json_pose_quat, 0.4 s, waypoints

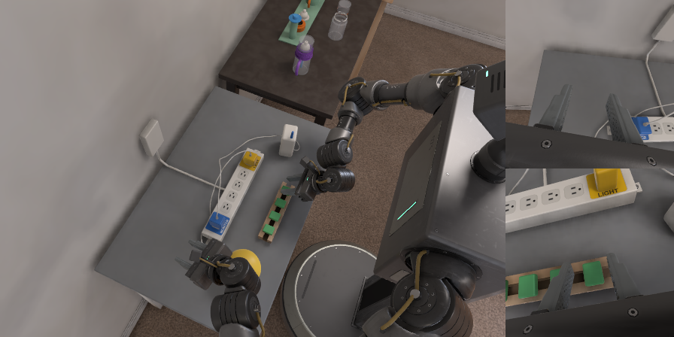R 401 -98 71, 67 0 -74, 0 -100 0, 44. L 562 275 226, 80 -14 -58, -18 -98 0, 45. Base. Camera 330 472 1176, 16 -46 -87, -92 -40 4
{"right": {"position": [0.401, -0.098, 0.071], "rotation": [0.002, 0.933, -0.001, 0.361], "gripper": 0.044}, "left": {"position": [0.562, 0.275, 0.226], "rotation": [0.041, 0.886, -0.078, 0.455], "gripper": 0.045}, "base": [0.000, 0.000, 0.000]}

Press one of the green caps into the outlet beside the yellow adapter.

{"right": {"position": [0.401, -0.098, 0.043], "rotation": [0.004, 0.934, -0.004, 0.356]}, "left": {"position": [0.563, 0.275, 0.226]}, "base": [0.000, 0.000, -0.001]}
